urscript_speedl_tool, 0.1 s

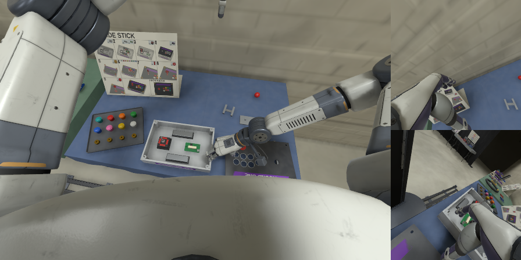R 117 627 199, -2 100 -1, -99 -2 -16, 96, tips 15 -9 124, 23 103 125, 6 103 125, -10 40 66, -21 39 59. L 65 185 509, 0 100 0, 5 0 -100, 96, tips 15 12 123, 21 -106 124, 4 -106 125, -13 -107 122, -28 -104 102. Base. Head -3 62. Camera 728, 0 88 47, 100 0 0

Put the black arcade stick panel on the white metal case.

speedl(in_tool([0.028, -0.040, 0.003, -0.02, 0.00, -0.33]), a=5) # right
rq_move(0) # right
set_thumb([0.000, 0.000, 0.000]) # right
set_index([0.000, 0.000, 0.000]) # right
set_middle([0.000, 0.000, 0.000]) # right
set_ring([0.000, 0.000, 0.000]) # right
set_little([0.000, 0.000, 0.000]) # right
speedl(in_tool([0.000, 0.000, 0.000, 0.00, 0.00, 0.00]), a=5) # left
rq_move(0) # left
set_thumb([0.000, 0.000, 0.000]) # left
set_index([0.000, 0.000, 0.000]) # left
set_middle([0.000, 0.000, 0.000]) # left
set_ring([0.000, 0.000, 0.000]) # left
set_little([0.000, 0.000, 0.000]) # left
set_base([0.000, 0.000, 0.00])
set_head([0.00, 0.00])
